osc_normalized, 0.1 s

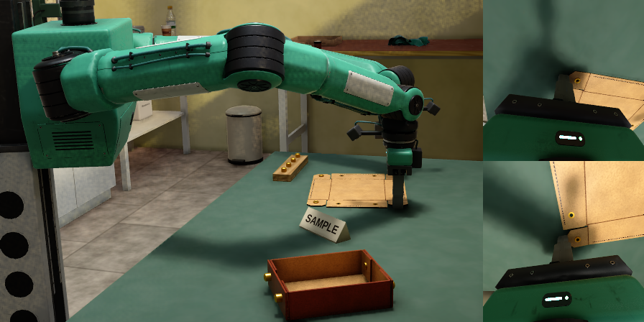R 724 -216 15, -1 0 -100, 17 99 0, 0. L 766 35 15, 0 2 -100, -17 -99 -2, 0. Base. Camera 419 -1655 503, -1 97 -26, 100 0 -4

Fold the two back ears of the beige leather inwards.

[-0.002, 0.018, 0.043, 0.040, -0.004, -0.001, 1.00, -0.003, -0.011, 0.035, -0.040, 0.004, -0.013, 1.00, 0.000, 0.000, 0.000]
